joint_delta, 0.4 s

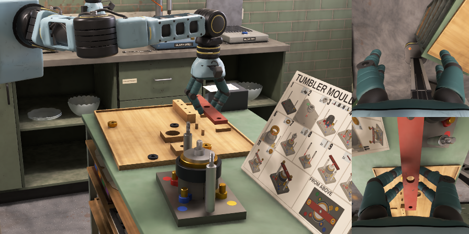R joints 70 104 -69 98 -86 91 23, 341 -567 174, 1 0 -100, -88 47 -1, 27, tips 19 -21 130, 19 22 131, -19 22 130, -19 -21 130. L joints 101 37 -84 101 -79 100 -24, 453 113 247, 0 0 -100, 0 -100 0, 112, tips 19 66 131, 19 -66 131, -19 -66 131, -19 66 131. Torso joints 775. Base. Camera -579 -1435 576, 64 69 -32, 73 -68 1

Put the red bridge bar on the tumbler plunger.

R537648458434531513301485t499521492i500466483m500467484r500532484 L499501499501498498499500 T501 B500500500
